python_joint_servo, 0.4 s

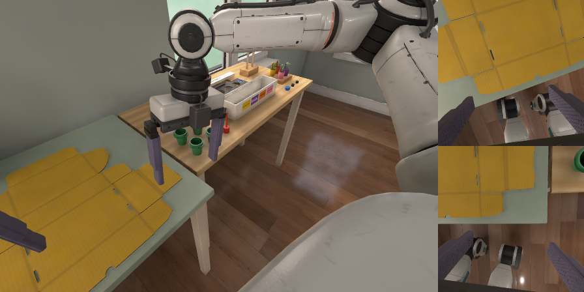R joints 115 48 -105 111 111 -82 58, 417 -173 178, 0 14 -99, 3 -99 -14, 128. L joints 110 50 -97 114 108 -85 65, 405 170 178, 1 -14 -99, 3 -99 14, 128. Torso joints 302. Base. Head -37 41. Camera 137 -50 498, 60 -45 -66, -60 -80 0
right.servo_j([2.014, 0.841, -1.828, 1.933, 1.943, -1.425, 1.014])
right.gripper.move(0.128)
left.servo_j([1.919, 0.873, -1.696, 1.991, 1.886, -1.481, 1.143])
left.gripper.move(0.128)
torso.move(0.302)
base.move(0.000, 0.000, 0.000)
head.move(-0.641, 0.723)

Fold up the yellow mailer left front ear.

right.servo_j([2.015, 0.847, -1.828, 1.937, 1.941, -1.424, 1.013])
left.servo_j([1.918, 0.866, -1.696, 1.988, 1.886, -1.482, 1.146])
base.move(0.000, 0.000, 0.108)
